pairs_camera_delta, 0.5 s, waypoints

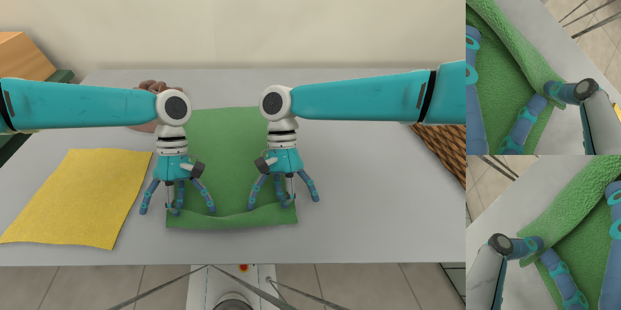R 114 106 376, 8 98 18, -10 -17 98, 0, tips 0 -9 121, 75 0 122, 0 4 119, -76 0 121. L -121 120 366, 2 98 18, 2 18 -98, 0, tips 0 9 121, 76 0 122, 0 -4 118, -75 0 122. Base. Head 0 54. Camera 395, 0 -58 -81

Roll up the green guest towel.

R: position x=-1 y=-4 z=+2 rotation rx=+18.5 ry=-2.3 rz=+4.0 grip=+5 thumb thumb_x=+0 thumb_y=-2 thumb_z=+1 index index_x=+16 index_y=+0 index_z=-9 middle middle_x=+0 middle_y=+7 middle_z=+3 ring ring_x=-16 ring_y=+0 ring_z=-9 | L: position x=+0 y=-3 z=+3 rotation rx=+18.9 ry=+0.4 rz=-2.0 thumb thumb_x=+0 thumb_y=-5 thumb_z=-3 index index_x=+3 index_y=+0 index_z=-1 middle middle_x=+0 middle_y=+3 middle_z=-1 ring ring_x=-3 ring_y=+0 ring_z=-2 | base forward=+0 left=+0 turn_left=+0.0
